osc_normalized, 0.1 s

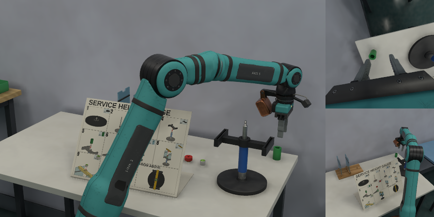R 746 -474 136, 0 0 -100, -100 4 1, 53. Camera -1015 -724 840, 87 37 -34, 39 -92 0

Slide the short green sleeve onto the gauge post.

[0.046, 0.025, -0.087, 0.000, 0.000, 0.000, 0.03]
